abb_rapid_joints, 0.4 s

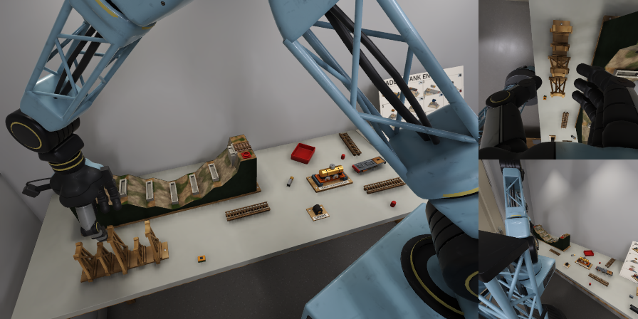R joints -38 39 2 92 -1 50 59, 620 460 206, -1 0 -100, 95 -31 -1, 62, tips 0 -44 176, 30 41 178, 0 41 178, -30 41 178. Torso joints 608. Camera 81 401 731, 64 -42 -65, -57 -82 -4
MoveAbsJ [-37.8,38.9,2.1,91.6,-1.4,49.7,58.7], vmax, fine, tool0;
g_MoveTo 62.0;
Set_thumb [0.0,-43.8,176.1];
Set_index [30.3,41.5,178.1];
Set_middle [0.0,41.4,178.1];
Set_ring [-30.3,41.4,178.1];
Set_torso [608.4];

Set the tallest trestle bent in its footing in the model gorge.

MoveAbsJ [-38.0,42.6,1.8,91.7,-1.4,45.9,59.1], vmax, fine, tool0;
g_MoveTo 62.6;
Set_thumb [0.0,-44.1,176.0];
Set_index [30.3,42.3,178.1];
Set_middle [0.0,42.3,178.1];
Set_ring [-30.3,42.3,178.1];
